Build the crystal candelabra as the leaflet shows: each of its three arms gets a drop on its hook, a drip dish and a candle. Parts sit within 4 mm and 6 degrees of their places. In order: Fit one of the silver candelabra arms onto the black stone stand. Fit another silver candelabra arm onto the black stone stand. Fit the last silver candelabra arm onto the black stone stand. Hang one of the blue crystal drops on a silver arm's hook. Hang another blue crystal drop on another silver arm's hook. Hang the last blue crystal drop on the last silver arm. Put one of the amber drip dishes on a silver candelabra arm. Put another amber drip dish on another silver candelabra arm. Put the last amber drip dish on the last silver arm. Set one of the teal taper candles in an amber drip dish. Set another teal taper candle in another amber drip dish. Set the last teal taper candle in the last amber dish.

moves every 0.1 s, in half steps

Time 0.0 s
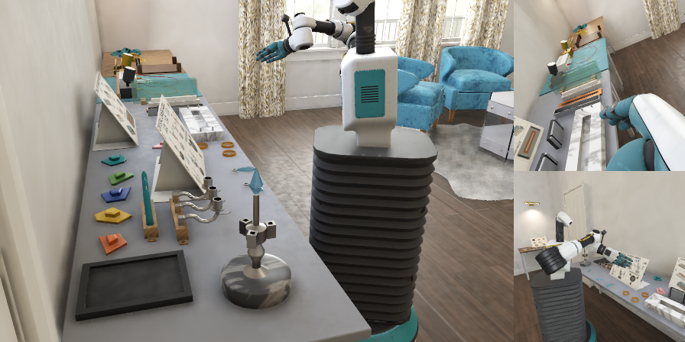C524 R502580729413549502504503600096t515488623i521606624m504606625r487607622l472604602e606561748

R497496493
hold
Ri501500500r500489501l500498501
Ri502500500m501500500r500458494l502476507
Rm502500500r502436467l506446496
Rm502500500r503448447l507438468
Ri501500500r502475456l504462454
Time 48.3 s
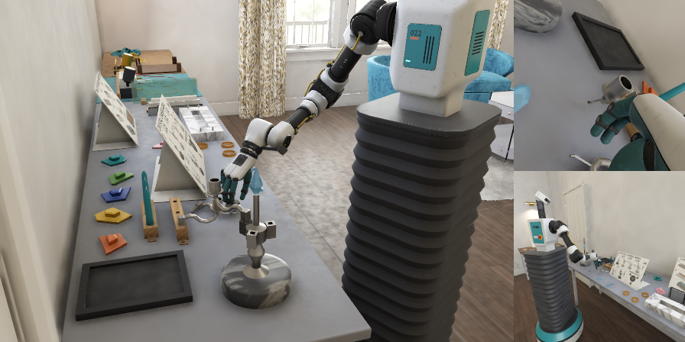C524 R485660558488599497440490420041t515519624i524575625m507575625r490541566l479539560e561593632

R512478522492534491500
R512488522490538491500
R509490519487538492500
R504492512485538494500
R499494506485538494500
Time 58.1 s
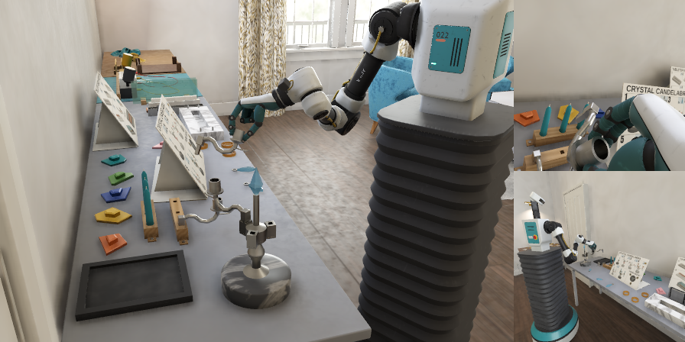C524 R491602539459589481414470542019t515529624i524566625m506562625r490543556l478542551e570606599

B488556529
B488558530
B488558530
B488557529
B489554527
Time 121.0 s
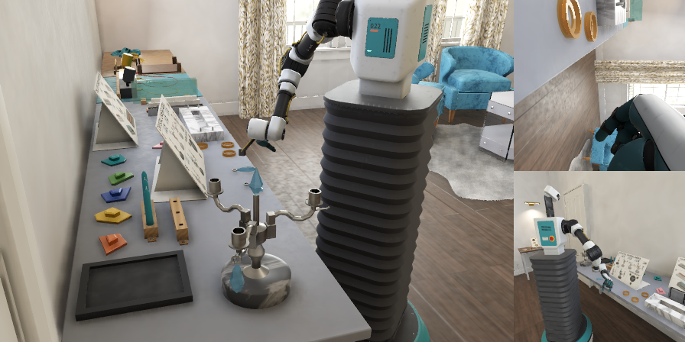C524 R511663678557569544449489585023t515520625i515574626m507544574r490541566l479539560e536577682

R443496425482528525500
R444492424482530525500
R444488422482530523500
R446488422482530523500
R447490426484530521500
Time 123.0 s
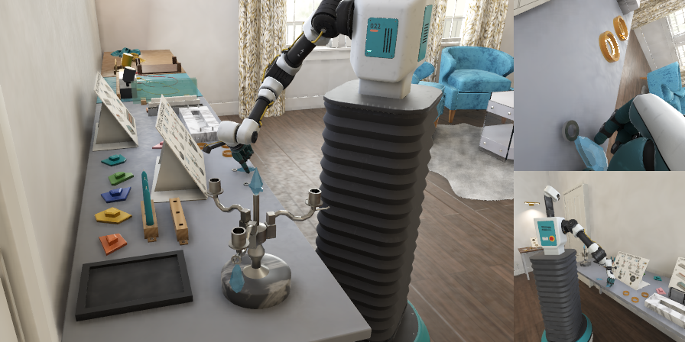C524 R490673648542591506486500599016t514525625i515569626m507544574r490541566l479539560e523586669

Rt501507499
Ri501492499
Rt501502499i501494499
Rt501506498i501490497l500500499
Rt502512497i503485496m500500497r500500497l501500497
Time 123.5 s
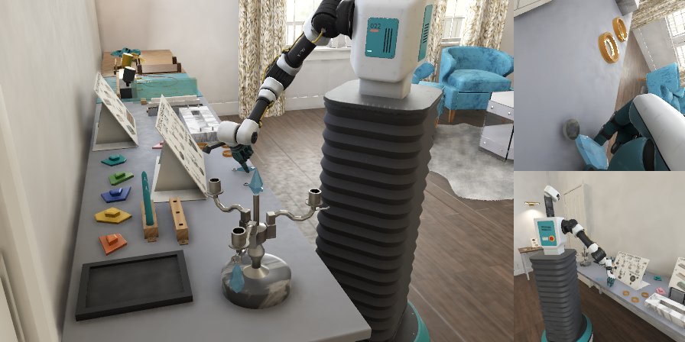C524 R489673649542591507486499599012t514529624i515567626m507544574r490541566l479539560e523586668

Rt502516496i503481495
Rt502515496i503482495m500500497
Rm500500497r500500497l501500497
R502490496m500500497
R502470496m500500497r500500497
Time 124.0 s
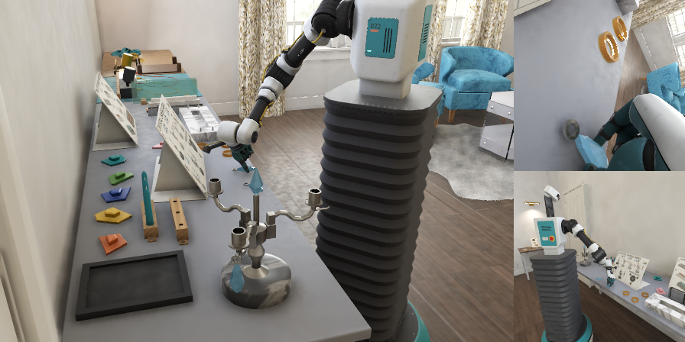C524 R490672649542591506486499599010t515530624i515565626m507544569r491540561l480539555e523586669

R500452498t501512497i502485496m500500497r499500497l500500498
R500446498t501511497i502487496m500500497l500500498
R502456498t500506499i501491498m500500497r500501497l500501498
Rt500508498
Rt501508498m500501499
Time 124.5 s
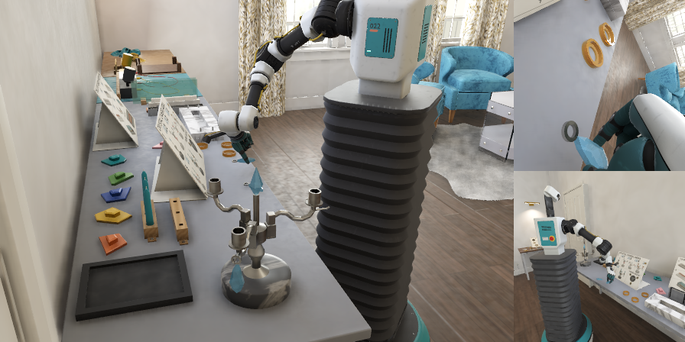C524 R490663649541591506486500599011t514528625i515565626m507544565r491541557l479540552e513571673

Ri501492498r499502500l500501500
Rr499501500
R498496494498500500500
R492498477490494497500
R483498457480488496500
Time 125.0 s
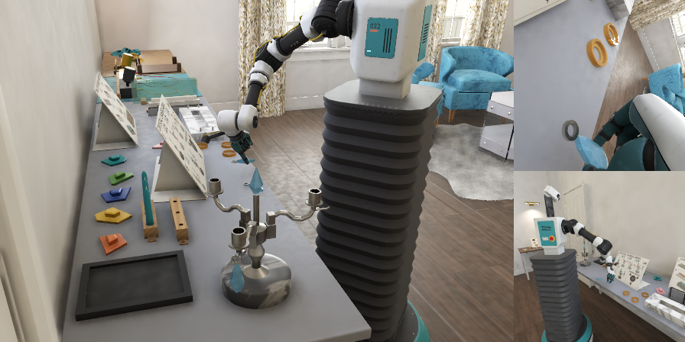C524 R489664646543590503484504599012t515529625i515565626m507545564r490542558l479541552e512571673

R477500436472484494500
R474500424468480494500
R474500420464478493500
R478498418464478493500
R480496420464478493500i501491498m499500501
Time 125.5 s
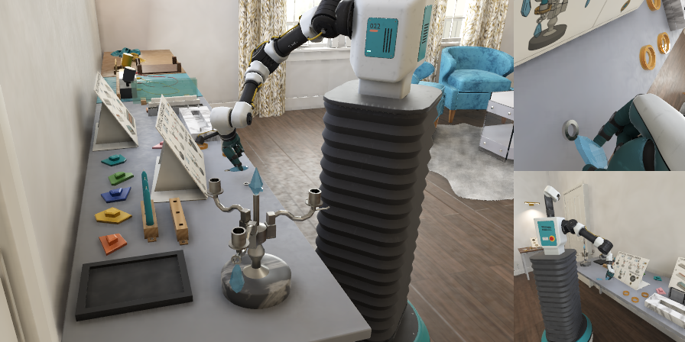C524 R483664627549586487468532589012t515529625i515565626m507545564r490542558l479541552e509572670

R484496421464478495500t500508498
R484494421464478495500
R486492419464478495500t500509498i501490497
R488492419464478497500t500508498i501491497
R490492419464476499500
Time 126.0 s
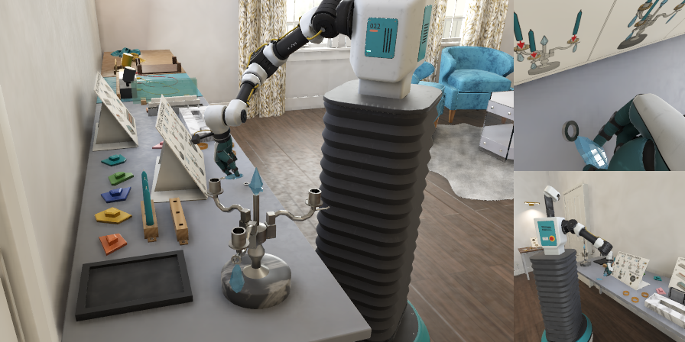C524 R480663608556578472455558568011t514528625i515565626m506545565r490542558l479541552e507575666

R490490421464476499500t501508498
R492490421464478499500i501492498
R492488423464478501500t501509498i501491498
R492488423466478503500t501508498i501492498
R490486423464478503500
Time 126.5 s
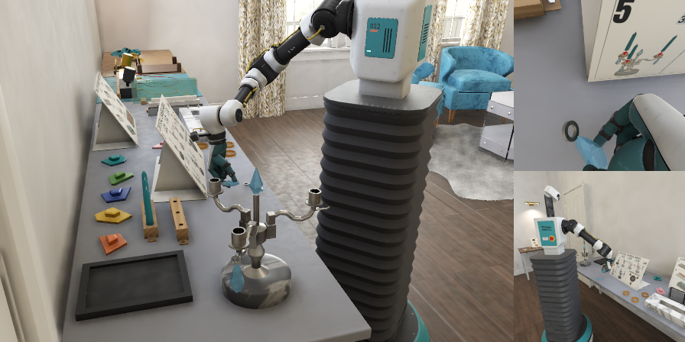C524 R478660588563568462444573538012t514528624i515565626m506545565r490542558l479541552e508580661

R490486423463480505500
R488486425463480507500t501509498i502491498
R488486427465480507500
R488486427465480509500t501508498i501491498
R485484429465480511500
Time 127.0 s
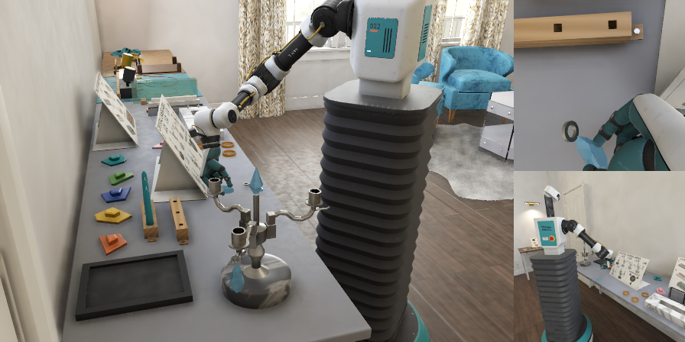C524 R475657570567558454436576504011t514529624i515565626m506545565r490542558l479541552e509587654

R485486429463480511500
R481484430463482513500
R481486430465482515500
R479484432465482515500
R477484430465482515500m500500499
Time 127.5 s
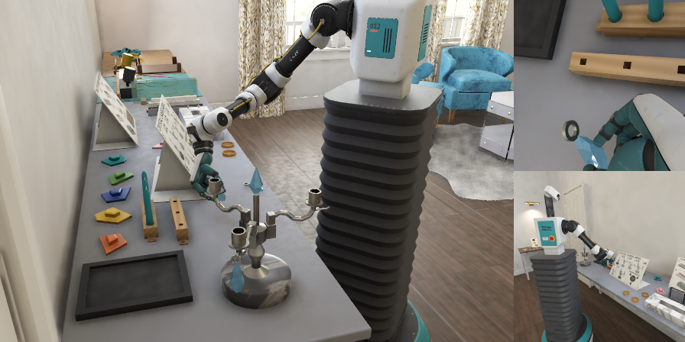C524 R470654553569551448430565470011t514529624i515565626m506545565r490542558l479541552e510593645

R477484430465484517500
R477482430466484520500
R477482432466484520500
R477476430466486522500
R479476430466486522500t501509498i501490498
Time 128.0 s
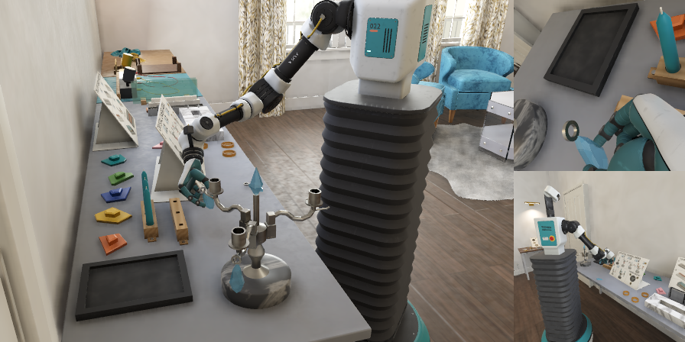C524 R464650537569546444427544447012t514529624i515565626m506545564r490542558l479541552e508597630

R481470428466486523500t501508498i501491498l500501500
R484468427468488524500
R490464421468490524500t501509498i502490497
R496462419468490524500t501508498i501491498
R508464422472492520500i501492498m500500501
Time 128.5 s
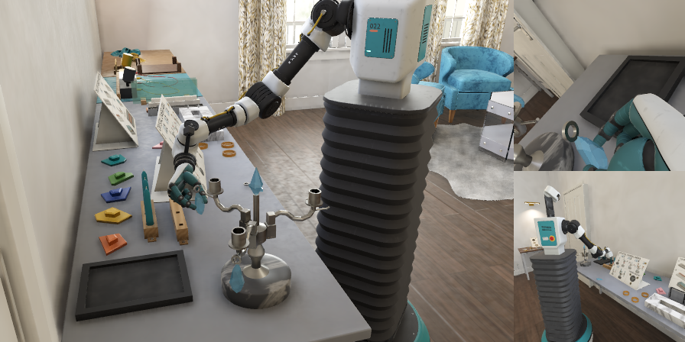C524 R460643518567542439429512431011t514528624i515565626m506545564r490542557l478542552e506597614

R517472433481496515500t501509498i501491498
R517482459489498507500t501508498i501491498
hold
R504494500l500499500
hold
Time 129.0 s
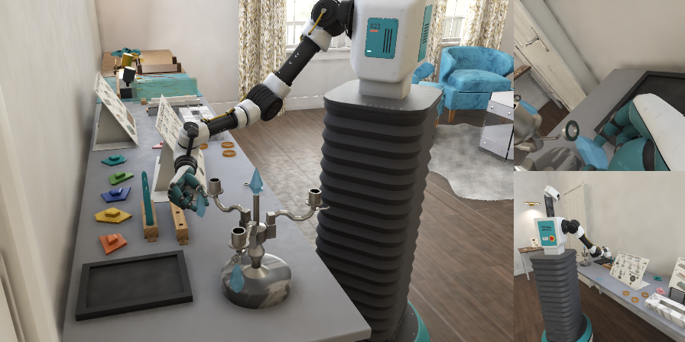C524 R463639509565541436430501429011t514529624i515565626m506545565r490542557l478541552e507597607

hold
hold
hold
R506496502
hold
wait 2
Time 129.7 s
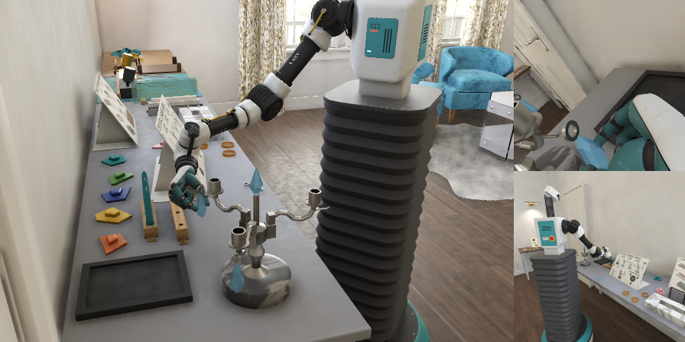C524 R463639510565541436430501429011t514529624i515565626m506545565r490542557l478541552e507597608

R508494497500500502500
R513494491502502504500
R517496487
R517498487
R517500487
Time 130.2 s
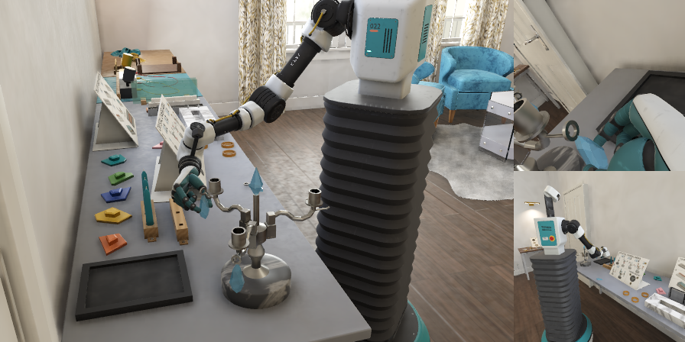C524 R465639507564542436429501429011t514529624i515565626m506545565r490542557l478541552e509598608

R517502487
R517502487
R517500487
R517498487
R515500489
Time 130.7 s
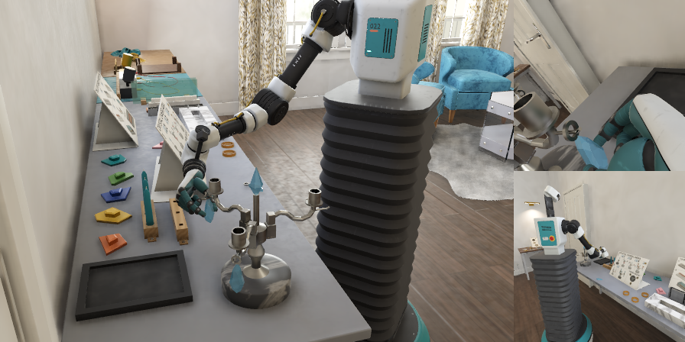C524 R469640504564542436429501430011t514529624i515565626m506545565r490542557l478541552e512600606

R511502493
R506502496
hold
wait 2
Rt501504499i501496499
Rt499500500i500499500
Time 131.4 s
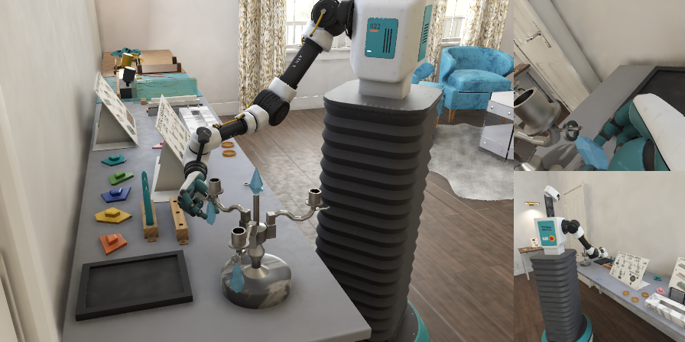C524 R470641503564542436429501429012t514528624i515565626m506545565r490542557l478541552e512600605

Rt500498500i500502500
Rt500496500i500504500
Rt501492500i500508499m500500502r500500502l500500502
Rt501495500i500506499m500501503r500500503
Rm500499506r500499504l501499505
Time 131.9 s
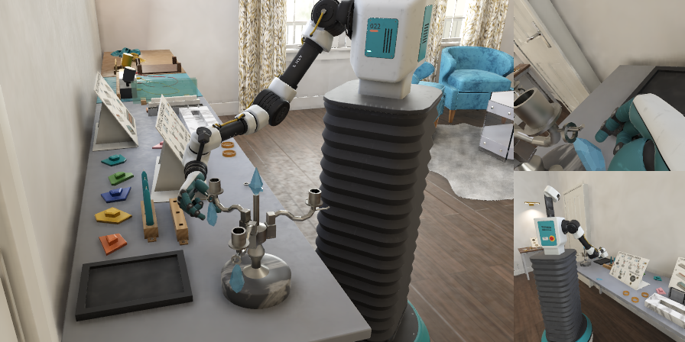C524 R470641503564542436429501429023t514521624i515573625m506545567r490542560l478541554e512600605

Ri500500501m500499507r500500504
Ri500499500m500499505l500500503
Rr500500502l500500502
Rm500500501r500500502
Rm500500501
Rr500499501l501500501
R500496504t500499500i500501500m500500501r500499501
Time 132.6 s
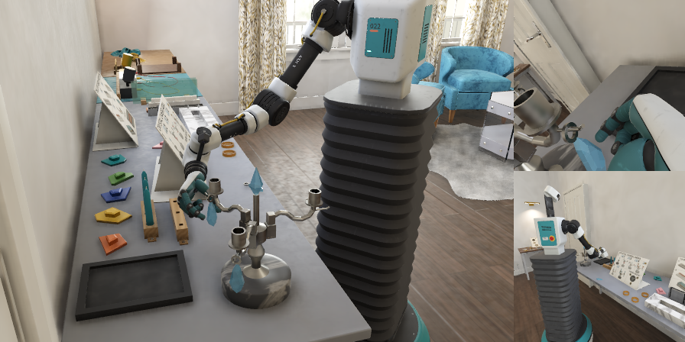C524 R470641503564542436429501429022t515521624i515572625m506543574r490541565l478540559e512600605

R483492519
R463490539i500501500r500499501l500499501
R452488556502500502500
R455492567504500504500
R478506575513500513500
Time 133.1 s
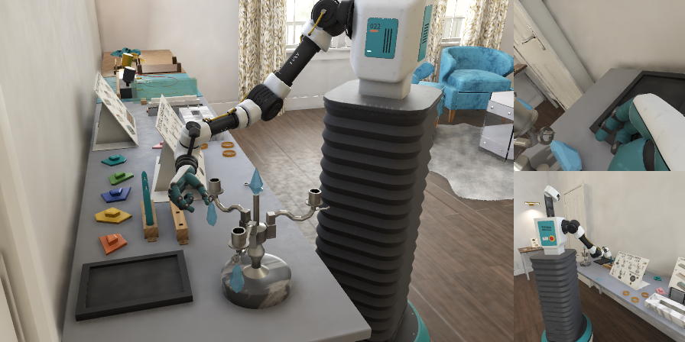C524 R461640513563544436429501430023t515520624i515574625m506543574r490540566l478539560e507597611

R506520583523500520500
R534528585528500526500
R546526586528502528500
R553522588528502528500
R555520594528502528500
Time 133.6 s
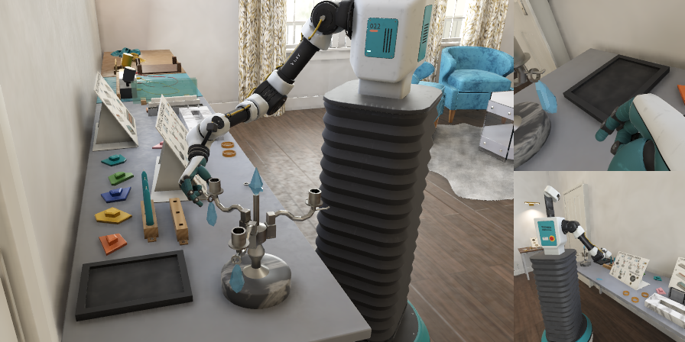C524 R466647534551569448428501431023t515520624i515574625m506543574r490540566l478539560e513599635

R553520598528502528500
R551520600526500526500
R551520600524500526500
R551518600524498526500
R551516598524498524500
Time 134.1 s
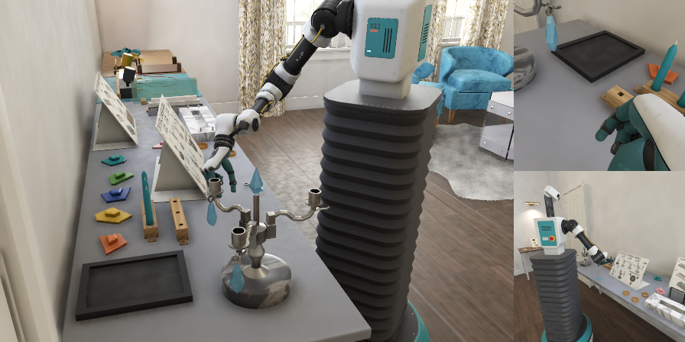C524 R478653560532588465427499431023t515520624i515574625m506543574r490540566l478539560e522592660

R551512600524498524500
R553512598522496524500
R553512600522496524500
R551512600522496522500
R551510600522496522500
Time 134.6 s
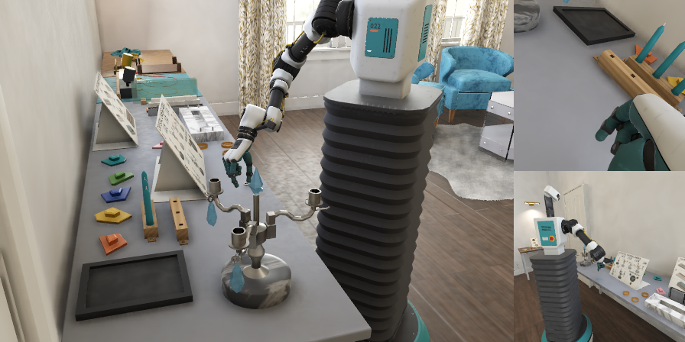C524 R490657586514598483429498429023t515520624i515574625m506543574r490540566l478539560e529578678

R551514596523494520500
R549520592521494520500
R537532573517494515500
R524540550511496511500
R510530523506498504500
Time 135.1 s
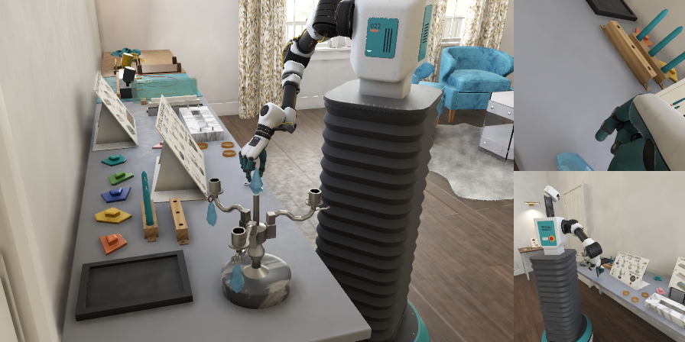C524 R499663606501600498432499426023t515520624i515574625m506543574r490540566l478539560e541572687

R504512506
hold
hold
hold
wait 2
R498498494
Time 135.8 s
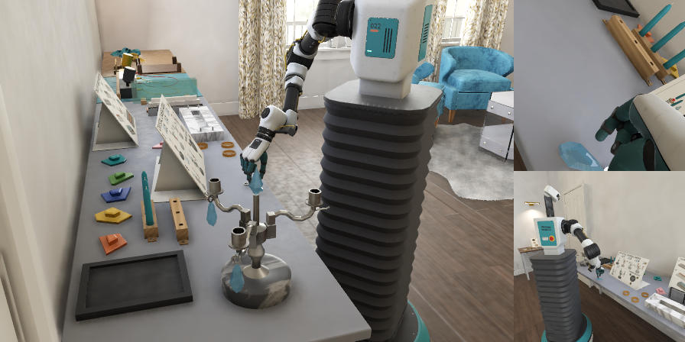C524 R499665608500600499433499426023t515520624i515574625m506543574r490540566l478539560e542572687

hold
hold
hold
R502506496
R502516494502500500500
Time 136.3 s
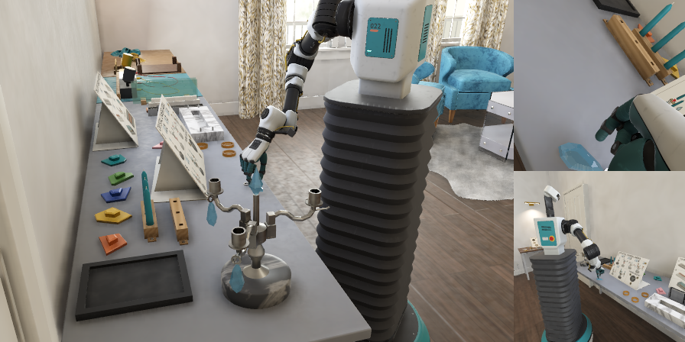C524 R499666608500600499433499426023t515520624i515574625m506543574r490540566l478539560e543573686

R502524494
R502526494
R502524496
R502520496t501505500i500496500
R502512496
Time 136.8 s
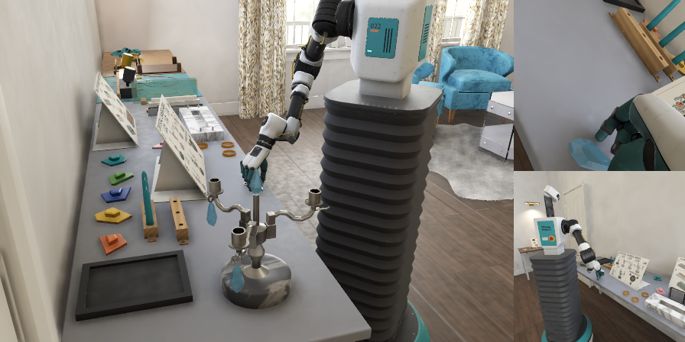C524 R500673607500600500433500426020t515522624i515572625m506543574r490540566l478539560e549580683

R502506498t501505500i500496500
Rt500504500i500496500
Rt500504500i500495500
Rt500505500
Rt500505500i500495500
Rt500506500i500495500
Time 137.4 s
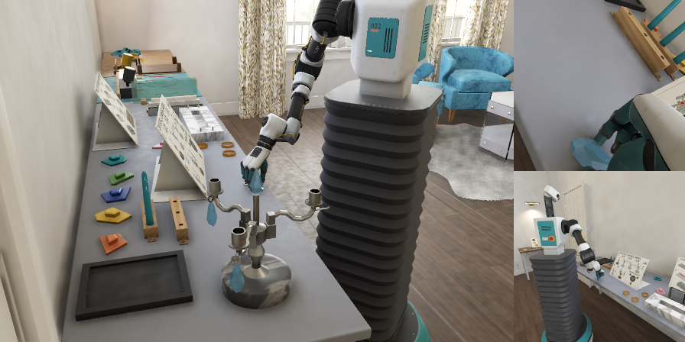C524 R500673607500600500433500426013t515526625i515566626m506543574r490540566l478539560e550581683

Rt500504500i500499500
Rt500507498i500495498m500500499l501500499
Rt501512497i501489497m500500497r500500497l501500497
Rt501516495i502485496
R498486496m500500497r500500497
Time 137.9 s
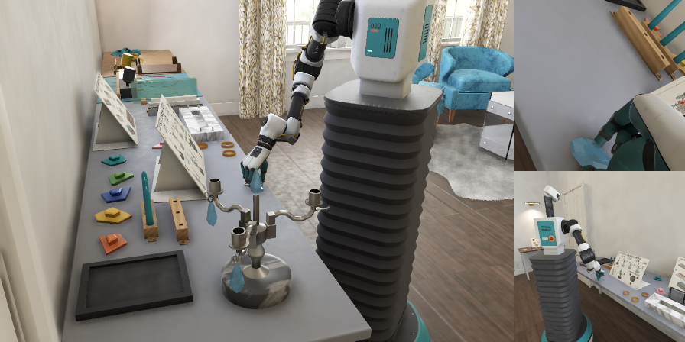C524 R500673607500600500433500426011t515528625i515564625m506544572r490540563l479539557e550581683

R498460498t501517495i502486496m500500497r500500497l501501497
R494434494502498502500t501513496i502488496m500500497
R489420491504498506500t500509498i501492498m500500497r500500497
R473428484509498515500t501510497i502490497m500500497r500501497l500500498
R451450480514496523500t501512497i502488497m500500497l500500498
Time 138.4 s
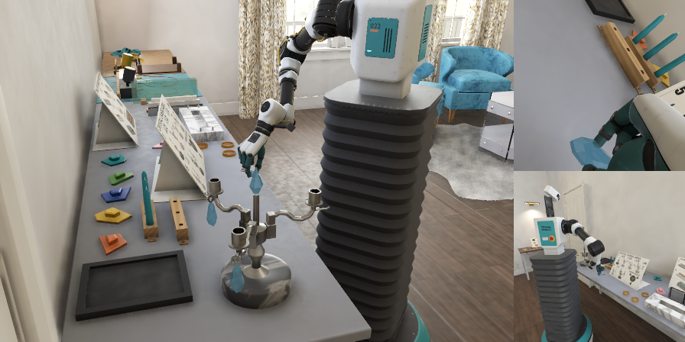C524 R497659607496600503434499425011t515529624i515565625m507544568r490540560l479540554e535568687

R435466479518496529500t501513496i502487496m500500497r500501497l500500498
R427474480522494534500t501515496i502486496m500500497l500501498
R427472482522494534500i502485496r500501498
R425466482523494534500t501513497i502487497m500501498
R425460484523494534500t501511497i502489497r500501499l500501499
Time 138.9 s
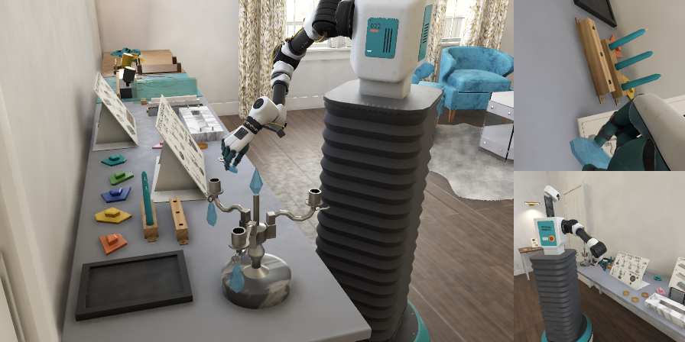C524 R476650603466592520439495421011t515529624i515565626m507544563r490541557l478541552e528572682

R427458482522496534500t500510498i501490497r499501499
R427458484522496532500t501512497i502488496
R427456484524496532500t501510497i501490497r500501499
R431458485524496528500t501509498i501492498
R443462488520498524500t501511497i501490497r500501500
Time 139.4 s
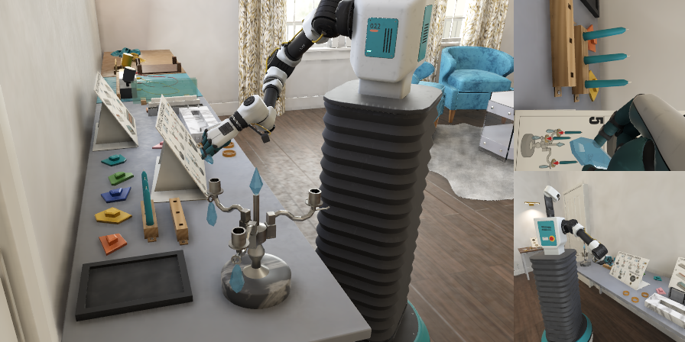C524 R457640600444575534443495418012t515528624i515565625m507545563r490543556l478541551e523578676

R461472491513498517500t501512497i502489497
Rt500508498i501493498
R496494496m500500501r500500501l500500501
hold
Rm500500502r500499501l501500501
hold
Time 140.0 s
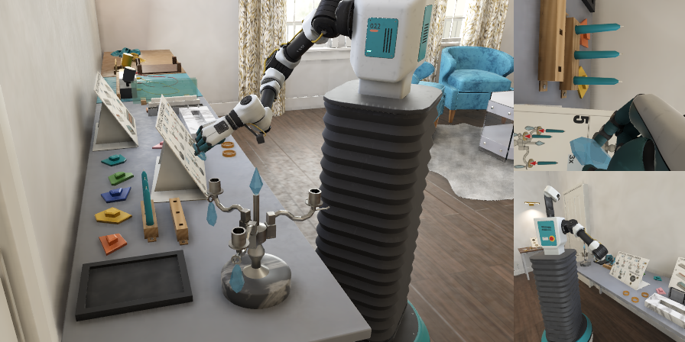C524 R454637600440571537444494418012t515528624i515565625m507545564r490543557l478541552e522579674

B499503506
B496508517
B493514530
B489519542
B487523552
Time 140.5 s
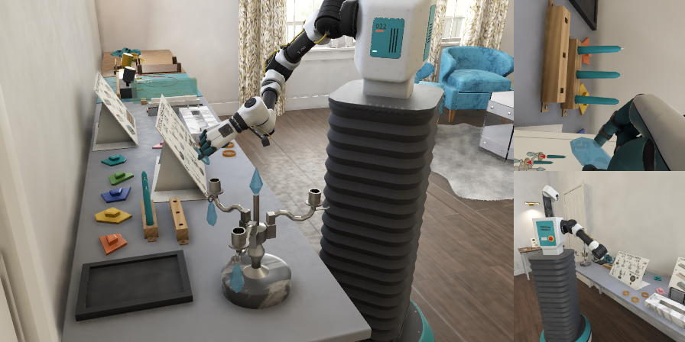C524 R459637589437571532450495414012t515528624i515565625m507545565r490542557l479541552e522580668

B484528563
B482531570
B480534576
B479535580
B479536582
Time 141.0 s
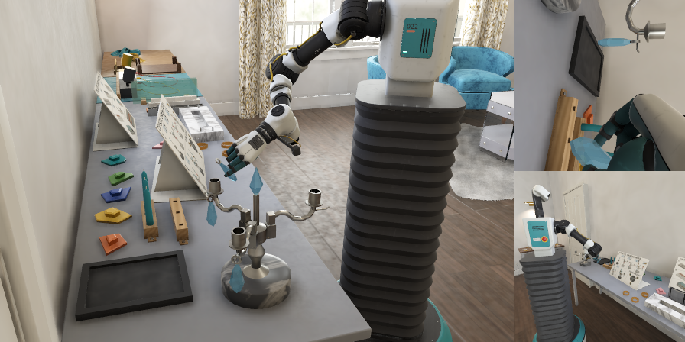C524 R484637555431571515473495404012t515528624i515565625m507545565r490542557l479541552e525580647

B479536582
B479536580
B480534576
B482531569
R500498500 B484527561
